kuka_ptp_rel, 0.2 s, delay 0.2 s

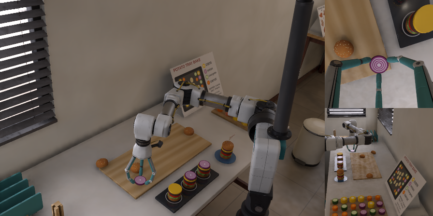R joints 95 12 -84 106 90 -95 -11, 515 108 65, 0 0 -100, -25 97 0, 48, tips 0 -31 199, 27 16 199, -26 15 199. Torso joints 265. Base. Camera 229 1111 1113, 18 -82 -54, -96 -27 9

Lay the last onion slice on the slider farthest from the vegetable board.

PTP_REL {A1 0.65, A2 -0.05, A3 0.88, A4 6.00, A5 1.74, A6 -0.23, A7 6.20}
GRIP(33.9)
SET_index({index_x 0.6, index_y -1.1, index_z -0.4})
